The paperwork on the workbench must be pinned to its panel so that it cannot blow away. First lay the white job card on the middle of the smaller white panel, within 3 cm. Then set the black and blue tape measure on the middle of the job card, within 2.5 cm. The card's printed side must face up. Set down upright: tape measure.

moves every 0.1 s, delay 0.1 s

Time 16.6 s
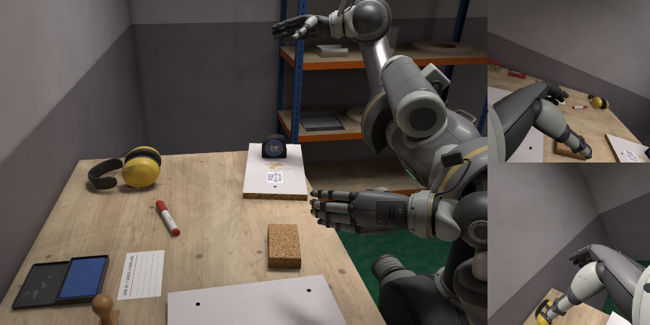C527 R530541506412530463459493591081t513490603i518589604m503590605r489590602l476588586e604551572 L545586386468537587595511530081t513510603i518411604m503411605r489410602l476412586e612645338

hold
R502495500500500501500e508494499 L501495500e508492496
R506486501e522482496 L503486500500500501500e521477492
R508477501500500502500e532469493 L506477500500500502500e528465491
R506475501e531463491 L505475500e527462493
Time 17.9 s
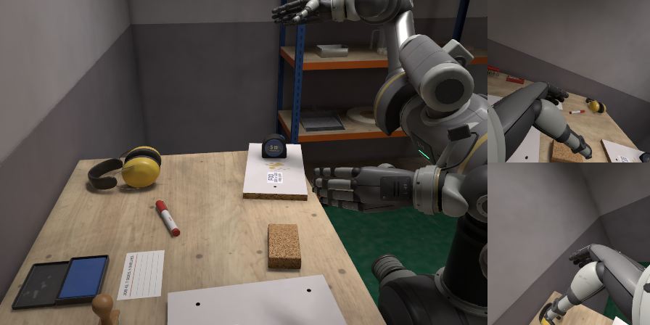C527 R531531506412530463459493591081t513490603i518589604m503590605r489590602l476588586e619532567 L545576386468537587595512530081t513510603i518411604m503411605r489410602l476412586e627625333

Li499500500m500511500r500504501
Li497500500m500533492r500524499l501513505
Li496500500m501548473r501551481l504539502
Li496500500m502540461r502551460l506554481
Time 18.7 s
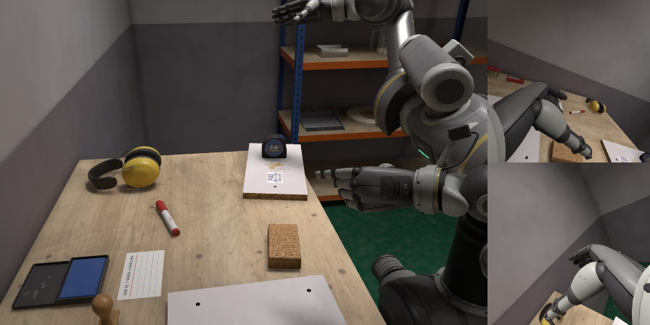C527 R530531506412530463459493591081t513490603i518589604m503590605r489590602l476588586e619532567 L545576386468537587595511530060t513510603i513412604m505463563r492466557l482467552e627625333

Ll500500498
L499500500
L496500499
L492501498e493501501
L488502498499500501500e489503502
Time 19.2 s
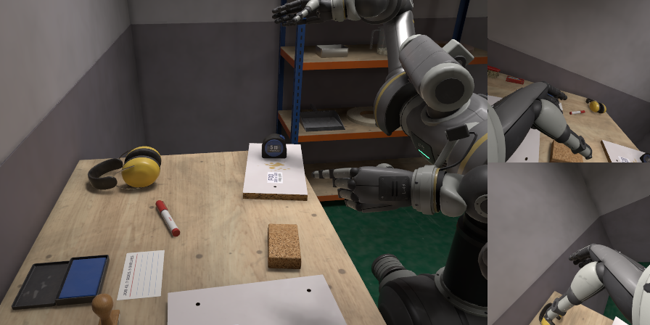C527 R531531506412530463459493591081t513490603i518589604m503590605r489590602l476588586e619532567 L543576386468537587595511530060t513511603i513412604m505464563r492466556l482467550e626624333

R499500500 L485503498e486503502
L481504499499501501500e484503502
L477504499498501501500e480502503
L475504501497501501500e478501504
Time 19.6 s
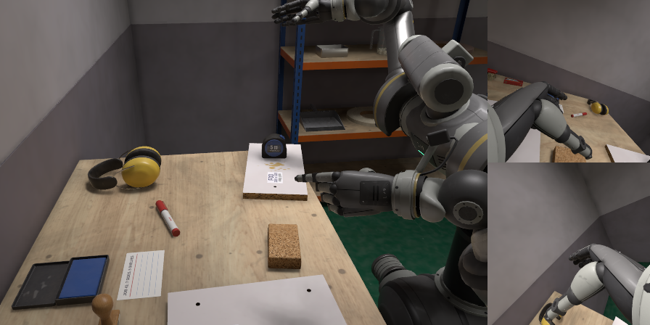C527 R530532506412530463459493591081t513490603i518589604m503590605r489590602l476588586e619532567 L537578385469538587595513529060t513511603i513412604m505464563r492466556l482467550e621626334

L472506503496501501500e476500504
L468508506494502502500e473498505
L465509508493502502500e471496505
L465508511492502501500e469493506
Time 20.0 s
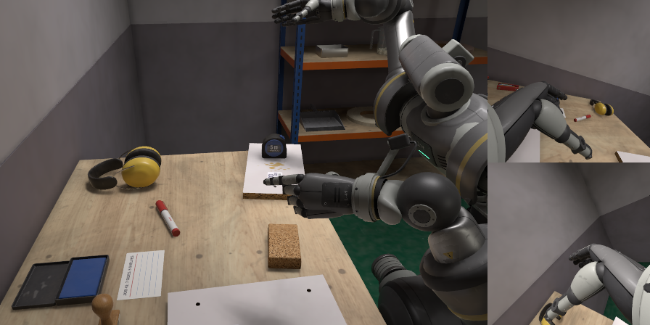C527 R530532506412530463459493591081t513490603i518589604m503590605r489590602l476588586e619532567 L522581387470545584595518524060t513511603i513412604m505464563r492466556l482467550e608625336

L464508514490502501500e468490506
L463509516488502501500e467487507
L462510518486502501500e467484507
L463510518484502502500e468481508
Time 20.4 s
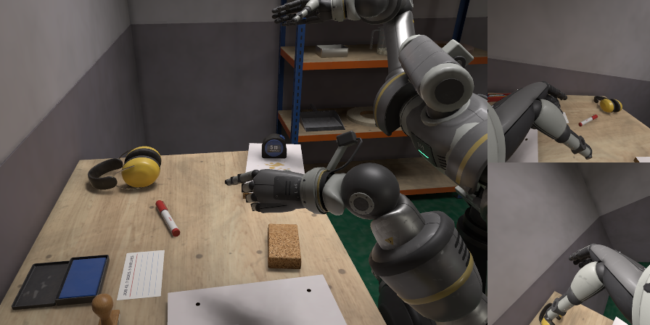C527 R530531506412530463459493591081t513490603i518589604m503590605r489590602l476588586e619532567 L508585392472556578596521519060t513511603i513412604m505464563r492466556l482467550e597621338

L465509518482502502500e470478508
L466508517481502502500e472475509
L468507515481501502500e474474509
L470507512480501502500e476473508
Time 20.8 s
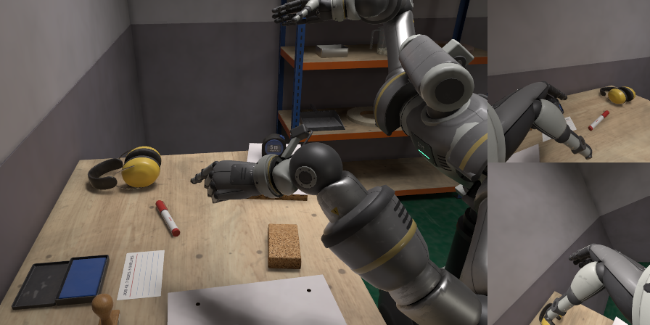C527 R530531506412530463459493591081t513490603i518589604m503590605r489590602l476588586e619532567 L493589399473574561596528508060t513511603i513412604m505464563r492466556l482467550e584612342

L472506508479500502500e479472508
L474503504479500503500e482471508
L477500501479499503500e485472508
L480500497480498503500e487473507
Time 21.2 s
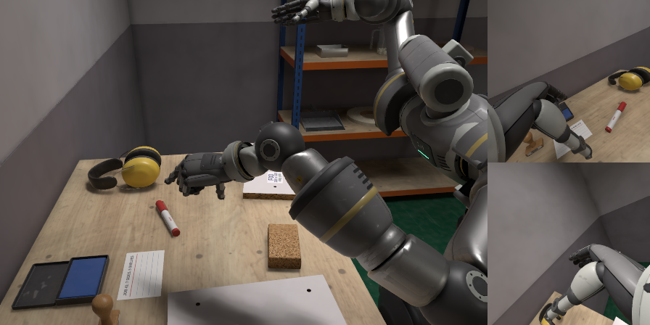C527 R530531506412530463459493591081t513490603i518589604m503590605r489590602l476588586e619532567 L481592401470588537595532499060t513511603i513412604m505464563r492466556l482467550e575600345

L481499495482498503500e490475507
R500500500 L484497493484499503500e492477506
L487494492485499502500e494480506
L490495492487498502500e495483505
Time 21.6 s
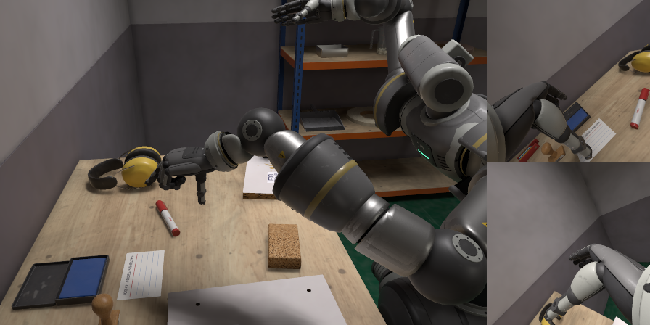C527 R530531506412530463459493591081t513490603i518589604m503590605r489590602l476588586e619532567 L474591398466593512593535492060t513511603i513412604m505464563r492466556l482467550e570590348

L492496493490498502500e497487504
L494497494493498501500e499491502
L497497496e499494502
L499499499498500500500
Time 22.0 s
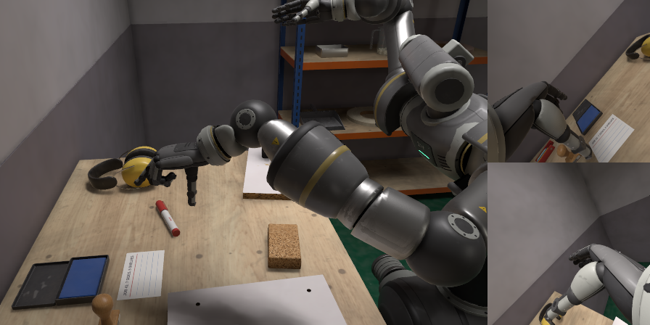C527 R530531506412530463459493591081t513490603i518589604m503590605r489590602l476588586e619532567 L471589395465594498593535490060t513511603i513412604m505464563r492466556l482467550e569583350

hold
hold
R500509501501502496500t500501500i500499500m500499500r500499500l500499500 L495506500t500499500i500501500
R500520501501504492500t500504501i500496501m500495500r500496500l500497502 L490512499501500499500t500496501i500505501
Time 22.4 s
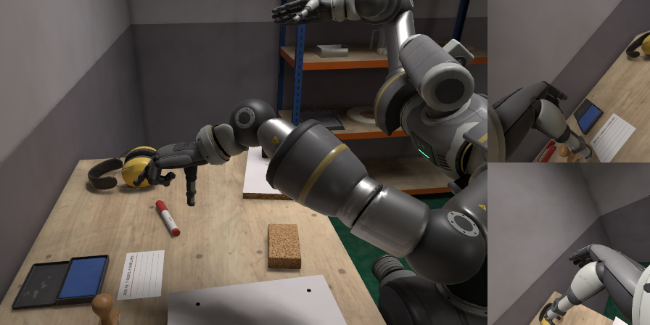C527 R530532506412530463459493591081t513490603i518589604m503590605r489590602l476588586e619532567 L470589395464593497593535489060t513511603i513412604m505464563r492466556l482467550e569583350

R500531501501506487500t500507501i500493501m500492500r500492500l500495503 L486519499501500495500t500493501i500507498
R500538502502508484500t500508501i500493501m500490500r500490500l500493504 L483523499501500493500t500492498i500503499
R501541503502509483500t500507500i500494500m500495500r500495500l501493503e489490489 L482525499501500491500t500493498i500501498
R501542502502509484500t500505500i500496500m500495500r500495500l500497501e480494493 L482527498501500488500t500494495i500503495
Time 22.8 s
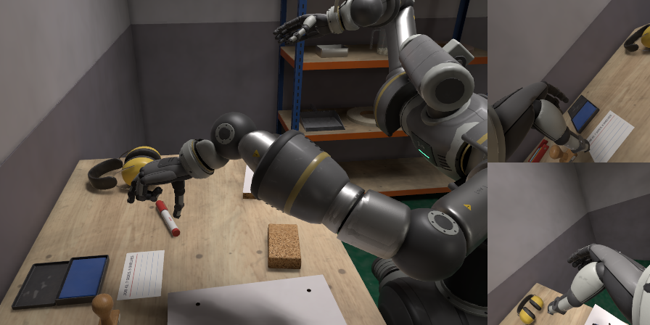C527 R531548508418550474469499595069t513498605i518580606m503580605r490580602l477580590e616527562 L463599394473596499596526490047t513501603i513420604m505464563r492466556l482467550e563586356

R501542502502508483500t500502500i500498500m500499500l500498501e477494492 L483528499501500487500t500495497i500504497
R501542502502508483500t500512501i500494501m500495500e475494492 L485527499501500487500t500489501i500512500m500500498r500500499l501500499
R502541502502508483500t500502500i500499500m500499500e471496491 L488528498501500488500t500500499i500499499m500500499r499500500l501500500
R500542502502509483500t500507500i500497500m500498500e470497490 L489530499501500489500t499501497i500499497
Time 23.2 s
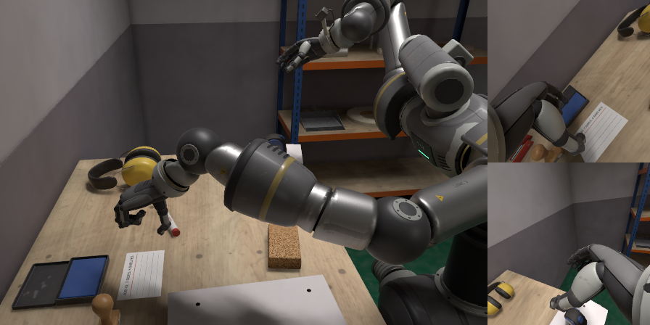C527 R532565509428567484480502598059t513505605i518576606m503577605r490578602l476579590e609526560 L458609394490600501599510490036t513494602i513427603m505464562r492466555l482467550e558586363

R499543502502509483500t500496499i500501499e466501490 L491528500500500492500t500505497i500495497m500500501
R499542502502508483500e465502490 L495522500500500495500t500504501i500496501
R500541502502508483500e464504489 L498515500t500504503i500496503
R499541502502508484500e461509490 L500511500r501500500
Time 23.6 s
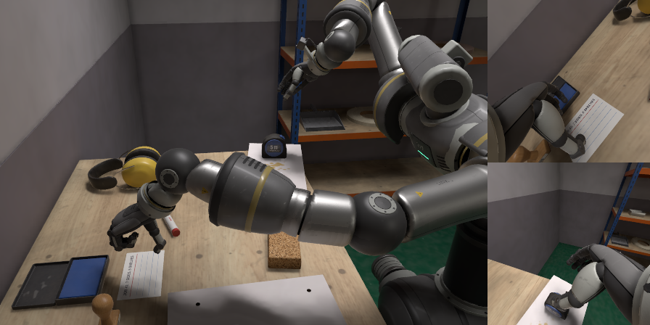C527 R532583510446584494493502600060t513504604i518576605m503576605r490578602l477578591e595526556 L455620394501600501599499490043t513498600i513422601m505464562r491466556l482467550e553589371

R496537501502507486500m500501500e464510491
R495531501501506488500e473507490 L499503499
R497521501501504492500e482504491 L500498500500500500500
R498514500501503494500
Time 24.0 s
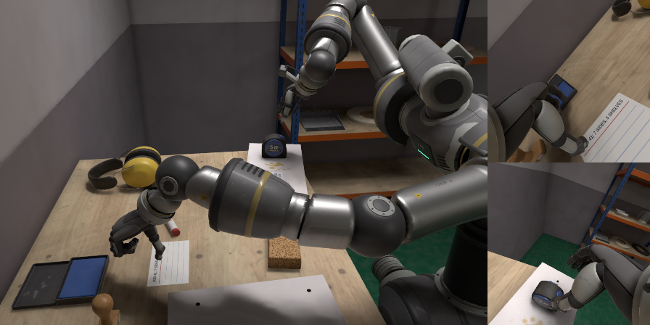C527 R532599511464593502504500600062t513503604i518576605m503577605r490578602l477578591e579529550 L455622393501600501599499490046t512500602i513421603m505464562r492466556l483467550e553590372

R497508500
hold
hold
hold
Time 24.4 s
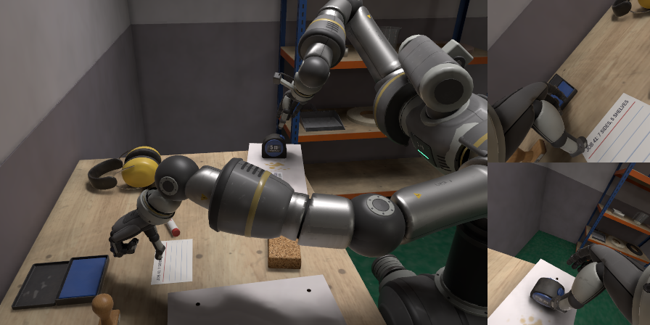C527 R531601511467594503505499600062t513503604i518576605m503577605r490578602l477578591e577530549 L455622393501600501599499490046t512500602i513421603m505464562r492466556l483467550e553590372

R498509498500499500500t500503500i500497500m500498500r500498500l500498501e491508502 L511501507
R495520497500498500500i500498500m500499500r500496500l500496501e482516503 L522503514
R493529498500498500500t500514500i500493501m500497500r500496500e478517500 L527505516
R491531499t500502500i500498500m500499500r500499500l500499500e476520499 L526507516
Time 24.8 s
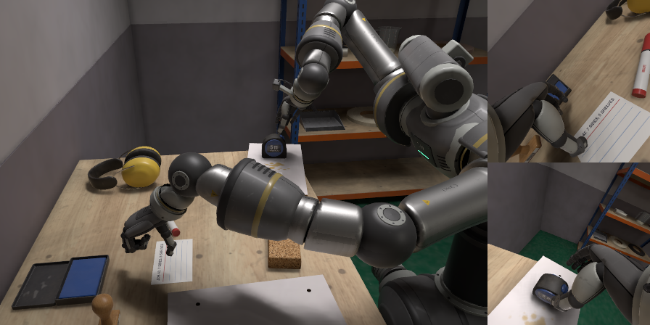C527 R529608510467594502503499600055t513507604i518574605m503576605r490574602l477575592e571534550 L462624398501600501599499490046t512500602i513421603m505464562r492466556l483467550e557592365

R491527499500499500500t500503500i500497500m500499500r500499500e478521501 L521509513
R493520500t500499500m500498500r500498500l500498500e484518500 L514513508
R495512500t500505500i500496500m500495500r500495500l500494500 L507512504500501499500
R498506500t500508500i500493500m500492500r500492500l500491500 L503510502
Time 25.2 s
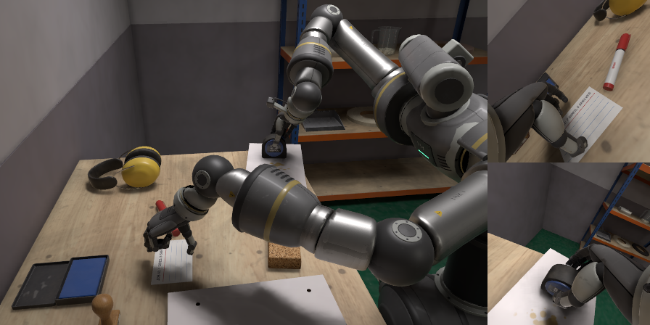C527 R526617510467594502502499600049t513510604i518570605m503573605r490572602l477572592e564541550 L469628402501600501599499489046t512500602i513421603m505464562r492466556l483467550e560595360

R499503500t500511500i500490500m500490500r500490500l500489500 L501507501
Rt500510500i500489500m500489500r500489500l500489500 L500509501
Rt500503500i500495500m500488500r500490500l500494500 L500508500
Rt500497500i500501500m500495500r500495500l500496500 L500506500
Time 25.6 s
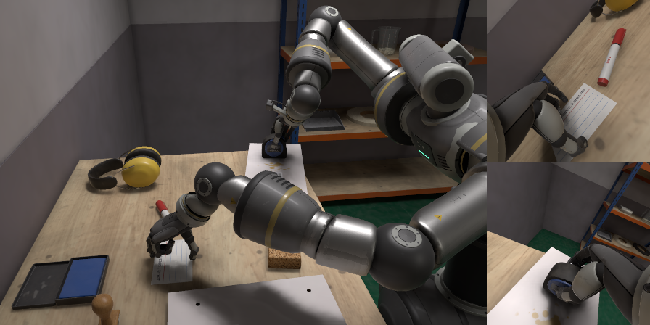C527 R526618510467594502502499600029t513519605i518561606m503561606r490560602l476560592e564542550 L469632402502600501599499489046t512500602i513421603m505464562r492466556l483467550e560596360

Rt500501500i500498500m500500499r500499500l501500500 L500504500
R500500500t501520495i500490498m500498499r500498499l500499500 L500503500500500500500
Rt503536486i499481494m500492496r500495499l500498500
Rt505543477i499476490m500487495r500493498 Lt499500500
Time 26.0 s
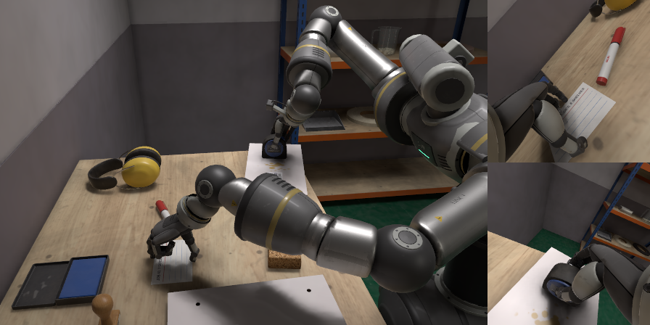C527 R526618510467594502502499600027t513520604i518559605m503560605r489559602l477559592e564541550 L469632402501600501599499489046t512500602i513420602m505464562r492466556l483467550e560597360

Rt505541478i499475490r501492498l500497500 L500504500t500499498i500502498
Rt505541478i500474490m501487496l501497500 L500506499t500495495i500505496
Rt503540478 L500508499t500496500i500504501m500500499r500500499l500500499
Rt502539479l500498500 Lt500496500i500504500m500500498r500500498l500500498
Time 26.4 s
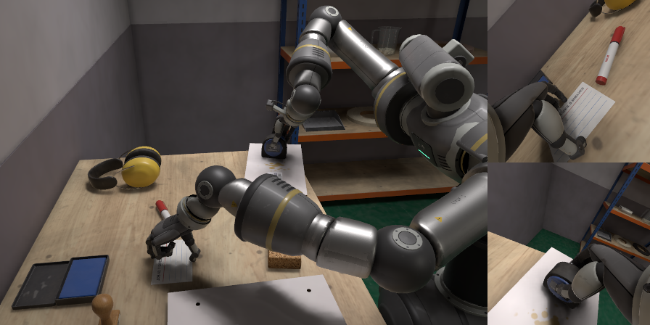C527 R526618510467594502502499600025t516522604i513560605m503558605r490556602l477556592e564541550 L469632402501600501599499489043t512499599i512422600m505464562r492466556l483467550e560597360

Rt500537481i504474491m501489496l500498500 Lt501497500i501504500
Rt499535483i504476492m501490496r500496499 L500506499m500500498r499500498
Rt497532486i505479494m501491497r500497499 L500504499
Rt496530488l500501500 L499501500
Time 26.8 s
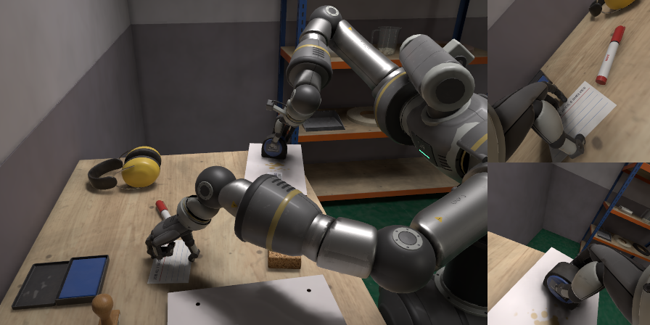C527 R526618510467594502502499600025t516521604i515560605m502558605r489556602l477554592e563541550 L470632402501600501599499489042t512497599i513421599m505464560r492466553l482467548e560597360

Rt496528488i503480494m501492497 L499499500
Rt496527490i500483495m501493498r500497499 L500497500
Rt497525491i499486496m501494498r500497500l500498500 L500494500
Rt497525492i499487497m501495499r500498500 L500490500e500492499
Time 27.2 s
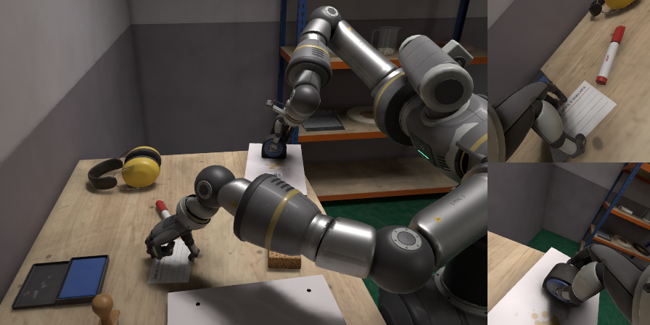C527 R526618510467594502502499600026t513519604i518559605m503558605r490557602l477556592e564542550 L469632402501600501599499489042t513497599i513422599m505464560r491467553l482467548e560597360

Rr500497499 L500488500
Rt499527490i500486496m500494498r500496499 L501484501
L501480502
L503478505
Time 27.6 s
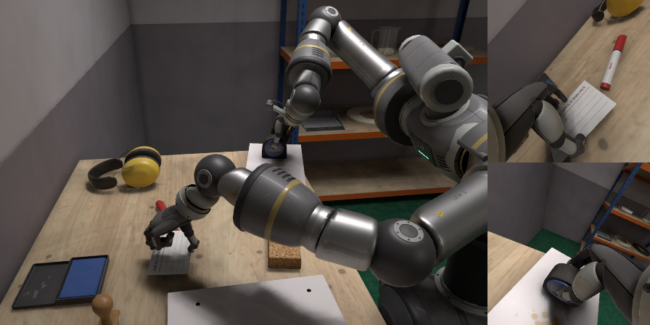C527 R526618510467594502502499600027t512519604i517558605m503558605r489558602l477556592e564542550 L470626403501600501599499489042t513497599i513422599m505464560r491467553l482467548e560594360

L504481506
L503489504
L501496502
hold
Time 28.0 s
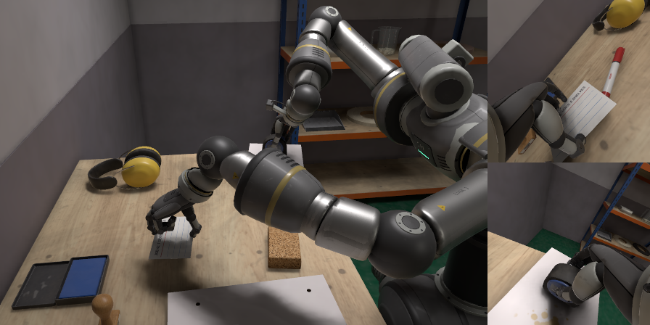C527 R526618510467594501502499600027t512519604i517558605m503558605r489557602l477556592e564542550 L471619404501600501599499489042t513497599i513422599m505464560r491467553l482467548e560591361

Rt500528490i500485496l499497499
R500499500 L501499501
R500495500 L505493508500500502500
R499489500 L511484517500501504500
R495482501t500527491i500486496l500498500 L518476527501501509500
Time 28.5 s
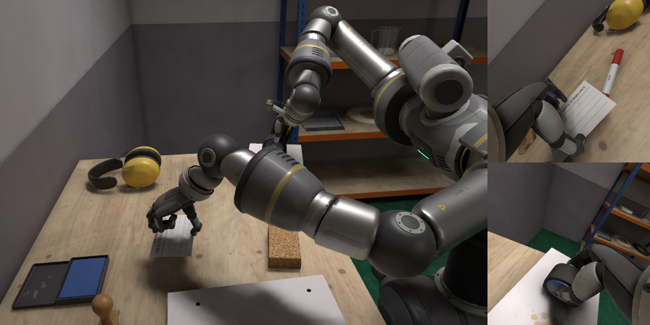C527 R526617510467594502502499600027t512519604i518558605m503558605r489557602l476556592e565541550 L472617407499600501599501489042t513497599i513422599m505464560r491467553l482467548e560590360

R487477501 L524474534501501514500e507493491
R472475502 L526477537502501517500e507496491
R460477503t500526491i500487496 L527480539503502518500e505500494
R453482504 L528484541504502516500e500503499
